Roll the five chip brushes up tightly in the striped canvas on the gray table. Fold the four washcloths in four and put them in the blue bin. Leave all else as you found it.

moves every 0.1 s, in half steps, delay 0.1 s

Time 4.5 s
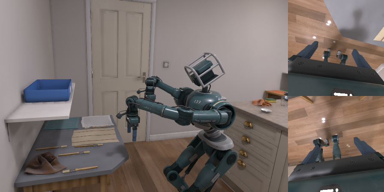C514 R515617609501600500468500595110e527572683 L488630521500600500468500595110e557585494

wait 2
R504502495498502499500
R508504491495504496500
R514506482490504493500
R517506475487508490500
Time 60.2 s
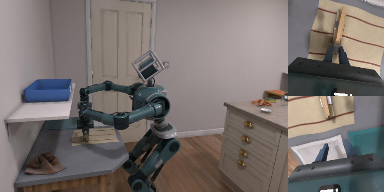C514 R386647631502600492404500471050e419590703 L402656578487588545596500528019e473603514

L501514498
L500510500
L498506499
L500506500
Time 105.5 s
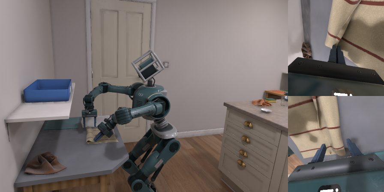C514 R403653605500600500404500471066e414590679 L421662566432571480568571520002e477594511

R494524504490500498497
R494530504489500495500
R495530502491500496500 L500500500500500500510
R497526501494500499500 L502498501500500500507
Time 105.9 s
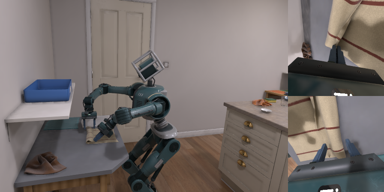C514 R402658605502600495404500471060e414593682 L421662566432571480568571520002e477594511

R499522502 L502494501501500498505
R500518500 L502492501
R500518500500500500497 L502492501500500496511
R500514500 L509486504502500490500e503480499
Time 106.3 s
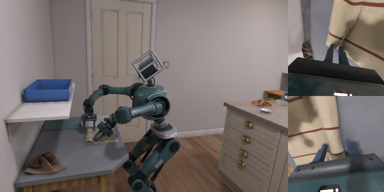C514 R402663605502600492404500471060e414596683 L422661566433572480569570521020e477593510

R500510500e501500498 L517480505504500486505e505470498
R500508500 L521476507505500483500
R501506498500500500497 L518476508506500481506
R500506500 L503484508509502480500
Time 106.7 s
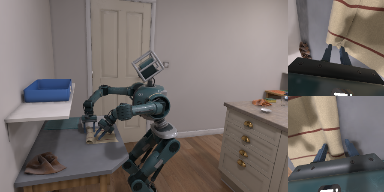C514 R402665605502600492404500471054e414597683 L425656567441579483576561523030e478588510

R498502499500500500497 L488490508509502478506
L482490507511502479500
R500500500500500500497 L481490509512502477506
L481492509512502477500
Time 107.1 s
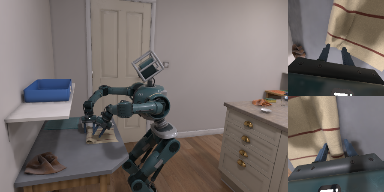C514 R402666605502600492404500471048e414597683 L423654569454588489585547525042e479584510

R499500502500500500497 L480492511511504479506
R497500501 L480490511513504479500
R498500499500500500497 L481490509514502478503
L478500510509500478500
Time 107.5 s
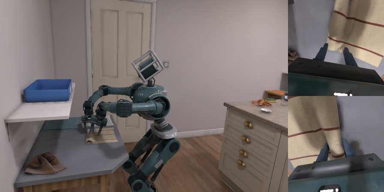C514 R401666605502600492404500471042e414597683 L419652571469595499591530527053e477584511

R500500500500500500497 L475508513508500477503
L474510515508500477500
R500500500500500500497 L475510513507500479504e468506534
L475512513505500478500e470506535
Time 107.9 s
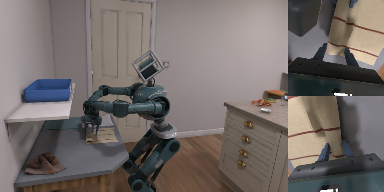C514 R401666605502600492404500471037e414597683 L413653574486599505595512528060e472586516

R500502500500500500497 L476510511505500478500e469514537
L485506509
L495502502502500496500
hold
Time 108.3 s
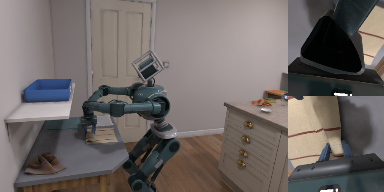C514 R402666605502600492404500471036e414597683 L409655576498600508596500528060e466588523

hold
L498510499
L496518500
L496522500
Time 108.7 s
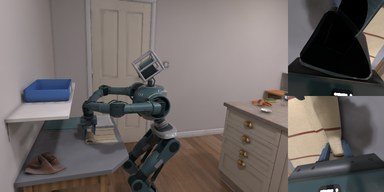C514 R402666605502600492404500471036e414597683 L409656575498600508596500528060e466588523

L497522501
L498520499
L498518499
L498516499
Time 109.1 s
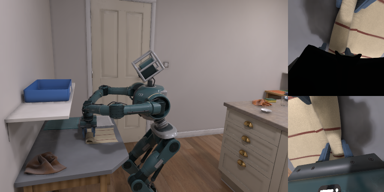C514 R402666605503600492404500471036e414597683 L408660576498600508596500528060e465591524

L498516499
L498514499
L500510500500500500497
L499506502
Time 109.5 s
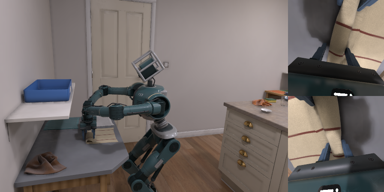C514 R402666605502600492404500471036e414597683 L408663575498600508596500528060e465593524

L499506502
hold
L500502500
L500500500500500500497
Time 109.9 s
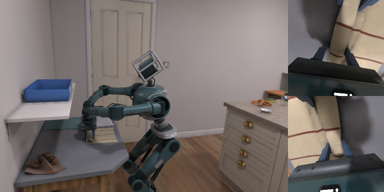C514 R402666605503600492404500471036e414597683 L408664576498600508596500529057e465594524

hold
L500500500500500500497
hold
L500502500500500500497
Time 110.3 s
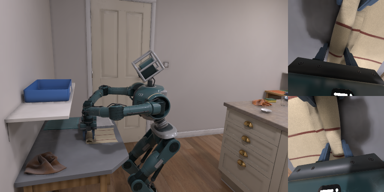C514 R401666605502600492404500471036e414597683 L408664576498600508596500528052e465594524

hold
L500500500500500500497
hold
L498500499500500500497
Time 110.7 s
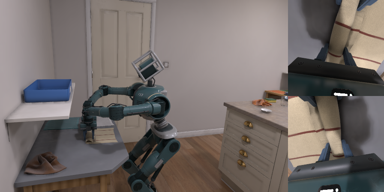C514 R401666605502600492404500472036e414597683 L408664576498600508596500528046e465594524

hold
L498502499501500503497
R500502500
L500502500500500500497
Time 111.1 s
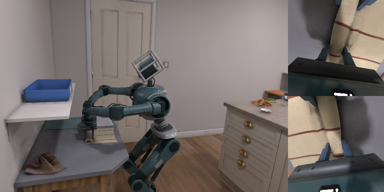C514 R401666605502600492404500472037e414597683 L409664576497600509596500528042e465594524

hold
hold
hold
hold
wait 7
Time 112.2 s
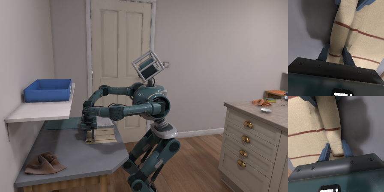C514 R401666605502600492404500472037e414597683 L409664576498600509596499528041e465594524

hold
R500500500498500506496 L497500497497498507496
R500496500497500512500 L496498498496498516500
R500494500496498516500 L496496498495498517500
R498496499495498517500 L494496498495498517496
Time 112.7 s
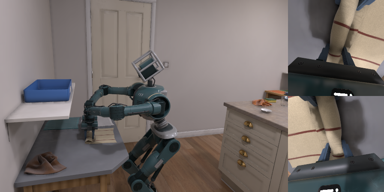C514 R401665605496599490404494472036e414597684 L409664576492599507596506528040e466593523

R498496499493500521500 L493496495492498523500e508480491
R496494498491500527500 L492494494492500529500
R494492498492498529500 L491492496490500533500
R496494500492498529500 L491492496490498533500
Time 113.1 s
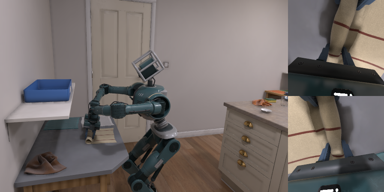C514 R401664605480597485407476473036e415595687 L409662576476597502594523527039e468589520

R500496500492500529500 L494494498491498531496
R502498501492500529496 L496494498491500531500
R500496500492500529500e500498504 L496494498491500531496
R499496502492500529500 L496492498492498529500
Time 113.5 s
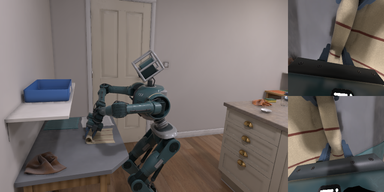C514 R400662605459589479415454475035e415595689 L408661575454589495586545525036e470588518

R497494501492498529500 L496492498491498531496
R500494500493498527500 L496492498491500531500
R500496500493500527500 L496492498491500531500
R500496500493500527500 L496492498492498529500e497514501
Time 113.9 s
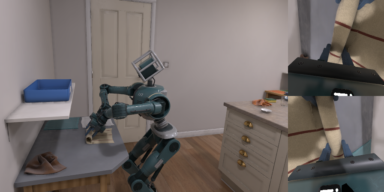C514 R400660605441576473427435478035e415596690 L407660575436576490574564521035e470589518

R497498501493500527500 L496494498492498529500e492512508
R497498501493500527500 L496494498492498529500
R499498502493500527500 L498494499491500531500
R499500502493500527500 L498496499492500529500
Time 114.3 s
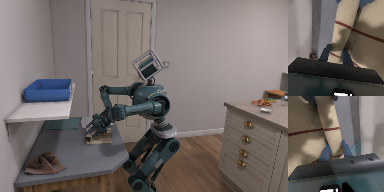C514 R400659605427560469442420483035e415599689 L407658575422561486559579517035e469592519

R497496501493502527500 L498492499494498530500
R500496500494502525500e497514481 L498492499495498528500
R500498500497500516500 L500494500497500518500
R500500500499500506500 L498496499499500508500
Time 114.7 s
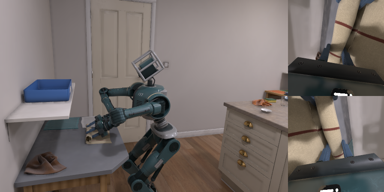C514 R400659605416543466458410488034e415604686 L407658575412544483542590512035e468598520

hold
hold
L500500500
hold
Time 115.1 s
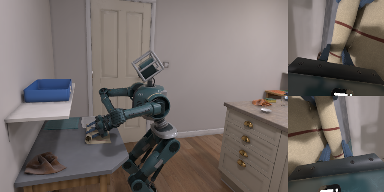C514 R399658605416542466460409489034e415604685 L407657575411542483541591512035e468599520

hold
hold
hold
hold
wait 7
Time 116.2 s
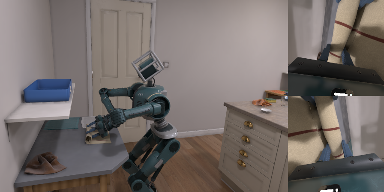C514 R399658605416542466459409489034e415604685 L407657575411542483541591512035e468599520

hold
R502500501502500501506
hold
hold
R500502500
